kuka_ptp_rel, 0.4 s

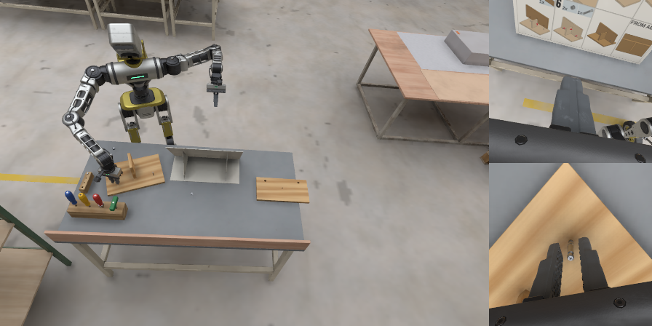R joints 69 34 -80 62 -104 80 60, 551 -259 44, 0 0 -100, -54 -84 0, 20. L joints 86 106 -68 125 -79 69 0, 366 396 310, 54 -20 -82, -34 -94 0, 0. Torso joints 422. Base. Camera 1583 -11 1437, -53 29 -79, 36 93 10

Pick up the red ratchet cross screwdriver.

R: PTP_REL {A1 4.84, A2 2.71, A3 1.17, A4 5.16, A5 1.38, A6 7.47, A7 5.94}
R: GRIP(28.5)
L: GRIP(0.1)
